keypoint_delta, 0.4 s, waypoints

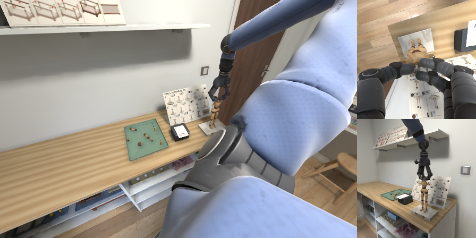R 279 448 744, 0 100 3, -99 0 -11, 5, tips 0 -16 158, 15 15 160, -15 9 159. Base. Head -56 40. Camera 725, 0 64 76, 100 0 0

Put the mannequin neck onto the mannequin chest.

R499502499508499502493499500t500496500i500504500m500504500 B500500500 E501500
